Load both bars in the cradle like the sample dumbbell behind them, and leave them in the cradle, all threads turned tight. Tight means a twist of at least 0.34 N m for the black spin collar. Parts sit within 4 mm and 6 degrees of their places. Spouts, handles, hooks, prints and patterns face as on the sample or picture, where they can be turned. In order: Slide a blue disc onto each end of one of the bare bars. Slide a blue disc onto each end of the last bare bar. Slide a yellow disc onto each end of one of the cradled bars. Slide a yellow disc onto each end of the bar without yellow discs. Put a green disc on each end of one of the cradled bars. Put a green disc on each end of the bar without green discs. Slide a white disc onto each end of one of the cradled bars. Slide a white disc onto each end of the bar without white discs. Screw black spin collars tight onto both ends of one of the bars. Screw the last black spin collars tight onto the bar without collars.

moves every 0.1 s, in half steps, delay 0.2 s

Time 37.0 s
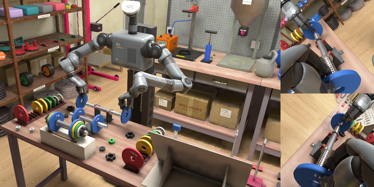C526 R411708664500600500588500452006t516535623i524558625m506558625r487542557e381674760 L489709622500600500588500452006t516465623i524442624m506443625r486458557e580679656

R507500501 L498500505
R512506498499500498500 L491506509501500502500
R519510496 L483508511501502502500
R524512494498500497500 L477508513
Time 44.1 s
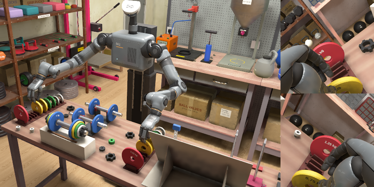C526 R337715651494599490452488413018t517530623i525564625m506564624r487540567e387682759 L518715552494599489547512587017t517470623i525436625m506436625r487460567e572687657

R500510500 L500510500
R500504500
hold
hold
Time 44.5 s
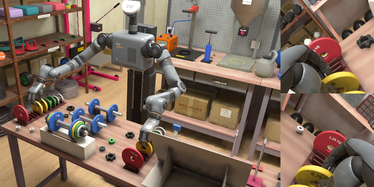C526 R337720651494599490452488413018t517530623i525564625m506564624r487540567e388684759 L518720552494599489547512587017t517470623i525436625m506436625r487460567e571688658

Rt500503500i500496500m500498500 L500502500t500498500i500504500m500504500
R500502500t500505500i499494500m500496500 Lt500496500i499506500m500506500
Ri499494499m500496500 Lt500496500m500506499
Rt500499500i499493499m500495500 Lt500502500i499506499m500506499
Ri500499500m500495500 Lt500499500i500502500m500501500
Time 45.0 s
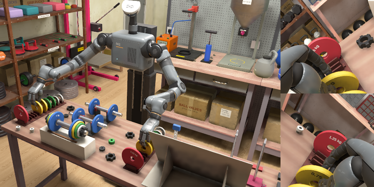C526 R337720651494599490452488413013t517532624i525561625m506562624r487540567e388684759 L518721552494599489547512587012t517468623i525439625m506439625r487460567e571688658

Rm500495500 Lt501485495i499507497m500506497r500500499
Rt501507498i500496499m500498499 Lt503470488i499513495m500511494r500500497
Rt503522493i499489496m500492496r500500498 Lt505463481i499519491m500517490
Rt504534485i499483493m500486492r500500497 Lt505464483r500500497
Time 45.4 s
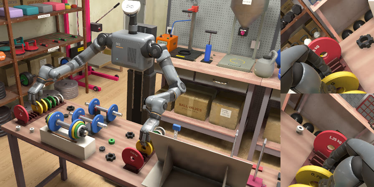C526 R337720651494599490452488413011t516531624i524558625m506557625r487540567e388684759 L518720552494599489547512587009t517468623i524443625m506442625r487460566e571688658

R501498502t505537482i498481491m500484490 L500498500m500517491r500500497
R501488502i498480491m500483490r500500497 L500488500t506465483r500500497
R500476500r500500497 L500476500r500500497
R499456498498498501500r500500497 L498458501
